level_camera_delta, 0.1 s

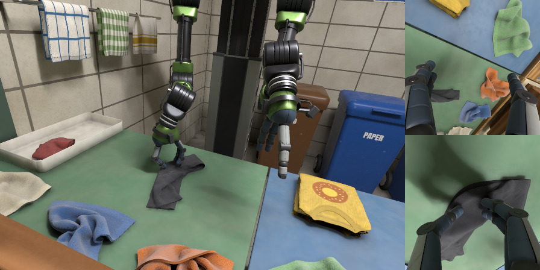R -77 439 686, 14 99 9, 83 -17 53, 33, tips 0 -25 145, 12 25 147, -12 24 147. L 186 261 462, 0 99 -14, -2 -14 -99, 126, tips 0 75 145, 12 -74 147, -12 -74 147. Base. Camera 1273, 4 43 90, 100 -8 0

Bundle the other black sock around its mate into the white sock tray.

R510486507497500505501t500500500i500500500m500500500 L500500500 B500500500
